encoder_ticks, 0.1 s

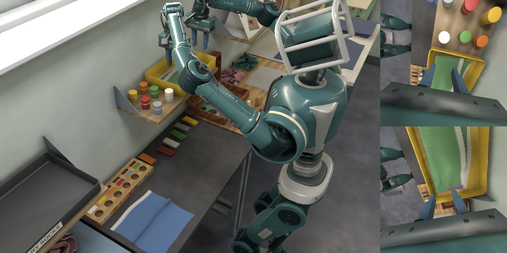R joints 121 20 -97 63 -66 107 -45, 524 -131 1267, 0 0 -100, 100 0 0, 40. L joints 120 10 -96 56 115 -106 -42, 524 61 1265, -1 0 -100, 100 -1 -1, 39. Torso joints 457. Base. Camera -142 1046 1958, 40 -65 -65, -85 -52 0
3420,2275,947,2760,1297,3263,1532,40,3410,2158,957,2680,3360,843,1565,39,457,0,0,2048

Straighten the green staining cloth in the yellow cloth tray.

3400,2252,939,2697,1278,3259,1487,40,3387,2112,951,2590,3338,842,1518,39,457,0,0,2048
